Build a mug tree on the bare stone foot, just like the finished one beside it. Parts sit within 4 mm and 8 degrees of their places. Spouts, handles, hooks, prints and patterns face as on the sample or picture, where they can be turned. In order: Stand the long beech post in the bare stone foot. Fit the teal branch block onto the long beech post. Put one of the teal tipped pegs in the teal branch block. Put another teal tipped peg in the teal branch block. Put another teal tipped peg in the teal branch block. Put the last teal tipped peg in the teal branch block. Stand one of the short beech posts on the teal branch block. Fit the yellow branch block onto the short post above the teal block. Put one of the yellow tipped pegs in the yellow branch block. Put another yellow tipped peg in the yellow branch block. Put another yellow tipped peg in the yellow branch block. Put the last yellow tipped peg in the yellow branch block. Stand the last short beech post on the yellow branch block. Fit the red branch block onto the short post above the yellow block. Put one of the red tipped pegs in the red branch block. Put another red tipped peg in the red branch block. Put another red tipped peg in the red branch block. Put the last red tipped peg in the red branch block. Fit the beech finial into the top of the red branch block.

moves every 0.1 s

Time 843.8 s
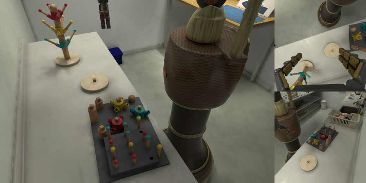C541 R454596504499600500516500401132e531458480

R501498499
R501499499
Re495500501
R502499500e493498502
Re492495502
Re490494503
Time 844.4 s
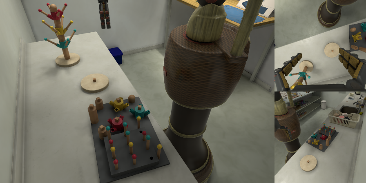C541 R454596504500600500516500401132e529457480

Re488493503
Re487492503
Re487491503
Re487492503
Re487492504
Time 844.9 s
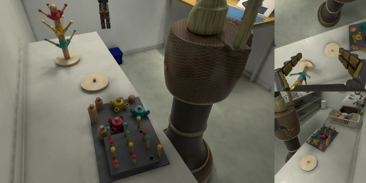C541 R454596504500600500516500401132e524452482

Re487492504
Re487492504
Re488493503
Re489494503
Re489495503
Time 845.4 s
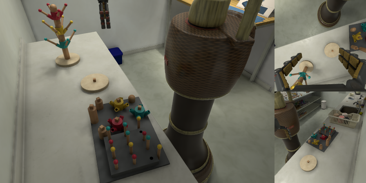C541 R454596504500600500516500401132e519447483

Re490495503
Re491496502
Re491497502
Re492497502
R501497499e492497502
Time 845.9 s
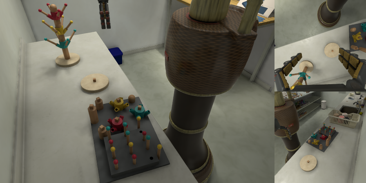C541 R454597504500600500516500401132e516444485

Re492497502
Re492497502
Re492498502
Re494499501
hold
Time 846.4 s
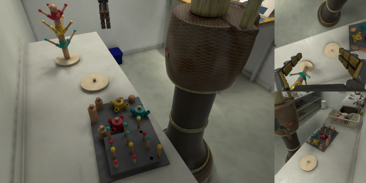C541 R454596504500600500516500401132e514442485

hold
hold
B501498500
B504490500
B509478500
B515465500
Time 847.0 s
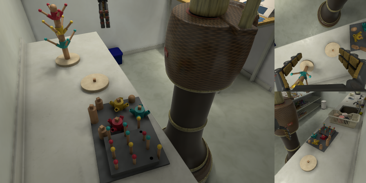C541 R452596506499600501516501401132e511442489

B520454500
B523446500
B524441500
B524441500
B523445500
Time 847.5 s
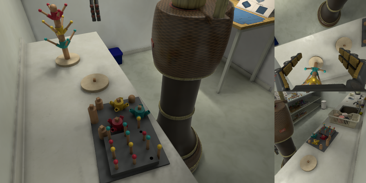C541 R435597533500600500516500401132e496442514

R504496497 B521452500
B516461500
B511473500
B505487500
hold
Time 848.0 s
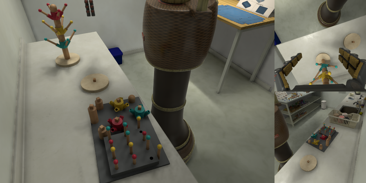C541 R426596550500600500516500401132e487441530

hold
hold
hold
hold
hold
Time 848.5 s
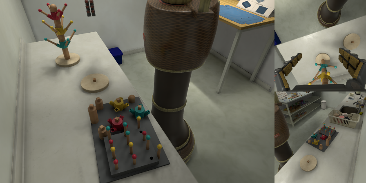C541 R426596548500600500516500401132e486442530

hold
hold
hold
hold
R502500492500499500460
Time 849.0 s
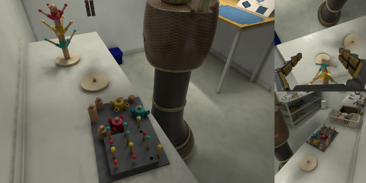C541 R426596549500600500516500401132e486442530

R503502483500498500460
R505505467500495500460
R507507452500492500500
R510509439500488500500
R510509432500485500460
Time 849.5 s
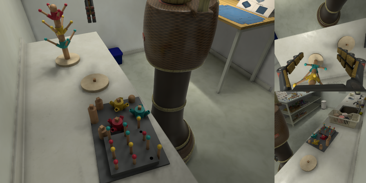C541 R428600530500600501527501404119e485442521

R510510430499482500460
R510510430499480500460
R510512431498479500460
R509512431498477500460
R509513432498476500460
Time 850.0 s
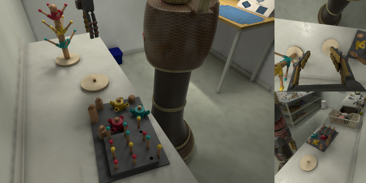C541 R433605497500600501555501417078e483444501

R510514432499475500461
R510516432499475500500
R509516432498475500500
R510517433498475500500
R509517434498475500500
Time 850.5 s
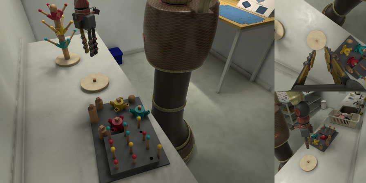C541 R438615458500600501588501452035e482452478

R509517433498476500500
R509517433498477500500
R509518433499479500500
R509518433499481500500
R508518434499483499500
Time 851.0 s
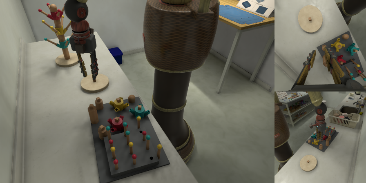C541 R443625422499600501599501490035e484464456

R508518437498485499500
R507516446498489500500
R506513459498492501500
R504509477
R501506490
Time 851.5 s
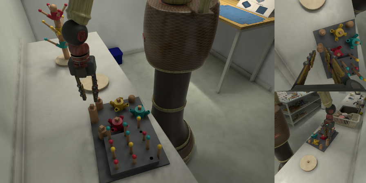C541 R447634397500600501600500508035e487476441

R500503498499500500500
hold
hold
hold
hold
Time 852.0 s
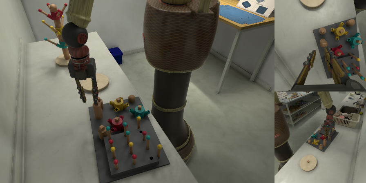C541 R447635396500600500600500508035e486477441

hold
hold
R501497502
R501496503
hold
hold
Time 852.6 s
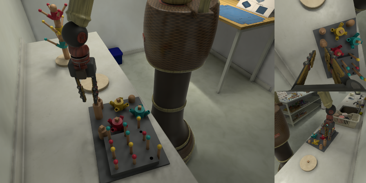C541 R447634397500600500600500508035e486477441

hold
hold
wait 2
R503496504
R505495507499501500500
R509493512499503500500
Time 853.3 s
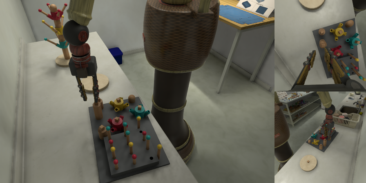C541 R448634398500600500600500507035e487476442

R511493515500505500500
R509499512500504500500
R506506508
R502507504
R500502502
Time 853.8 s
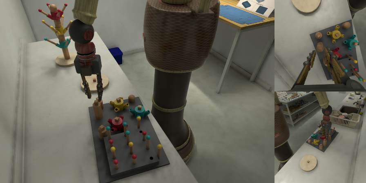C541 R451635402500600499600500502035e487475443

hold
R502498502
hold
hold
hold
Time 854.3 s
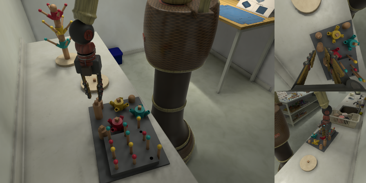C541 R451635402500600499600500502035e487475443

hold
hold
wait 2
R501504502500501500500
R500510502
R500517502500501500500
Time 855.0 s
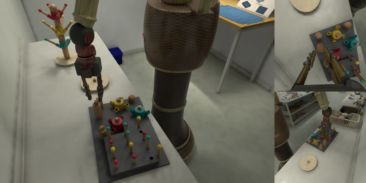C541 R451637403500600500600500502035e486477442

R500518501499501500472
R501517501
R501512501
R502506502
hold
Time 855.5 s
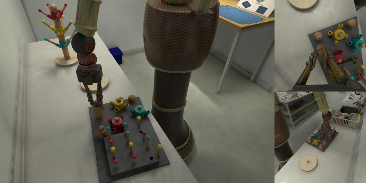C541 R451646402500600499600500501019e484483440

R501498501
R501498501500500500485
hold
hold
hold
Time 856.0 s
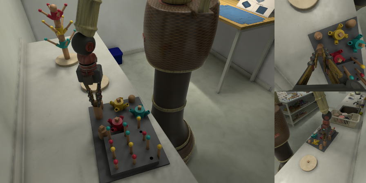C541 R451646402500600499600500501014e484483440

hold
hold
R501490501
R500482501
R500472501
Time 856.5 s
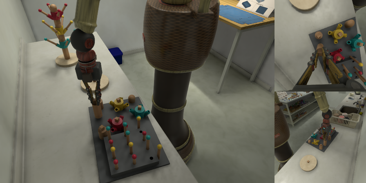C541 R450641402500600499600500501014e485480441

R500467504
R493457510500501500500
R487453520500503500500
R480460534500504500500
R479472547501504500500
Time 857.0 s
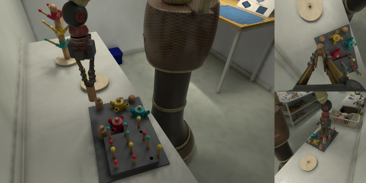C541 R445623410500600498600500497014e487465451

R484487549501504500500
R489497545500504500500
R494506549501504500500
R495510557501505500500
R495514563500505500500
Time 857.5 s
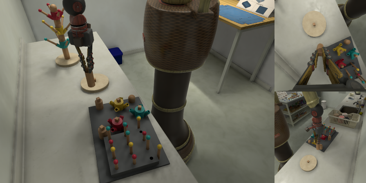C541 R438623439500600499599500489014e481461465

R495515563500505500500
R496513555
R496510543501502501500
R498507529501502501500
R499504519
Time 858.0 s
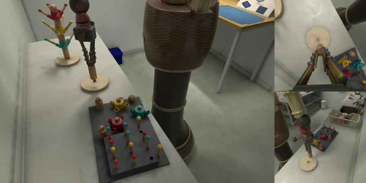C541 R436629461500600498599500484014e474463478

R500501511
hold
hold
R500498502
hold
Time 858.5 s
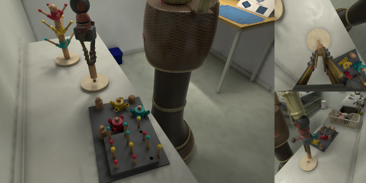C541 R435630464500600499599500484014e473464480

hold
hold
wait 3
R501500504500496500500
R500502508500490500500
R499504513500483500500
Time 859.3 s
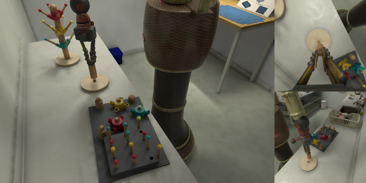C541 R435631465500600499600500490014e472464481

R498506516500479500500
R498508513500483501500
R499509509500490501500
R501509504500495501500
R501509501500498500500
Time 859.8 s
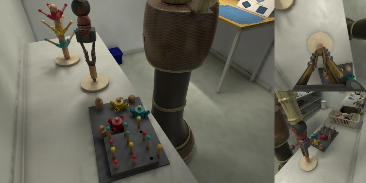C541 R434636470499600499599501515014e469468483

R501509501
R501510501
R502511502
R502512502
R502511502
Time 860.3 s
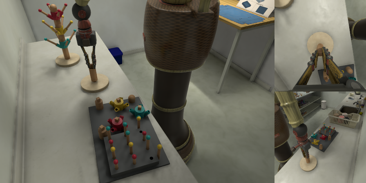C541 R434640470499600499599501515014e467472482

hold
hold
hold
R503510502
R504514502
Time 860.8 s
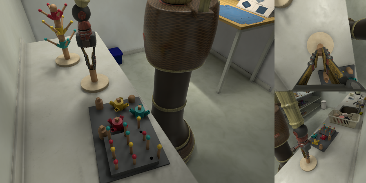C541 R433641470500600499599500515014e467473482

R505517502
R505518503
R505519503
hold
hold
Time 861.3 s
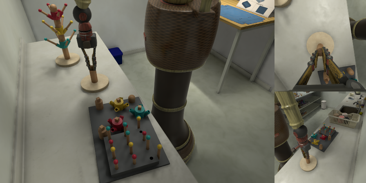C541 R434643470499600499599501515014e466475482

R504513503
R503509502500500500510
R503504502500500500507
R502499502500500500511
hold
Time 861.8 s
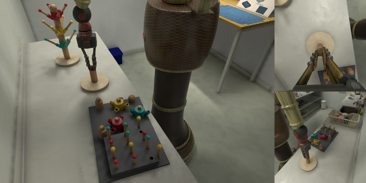C541 R433642470499600499599501515017e466474482

R503499502
hold
R504499502
hold
R502498501
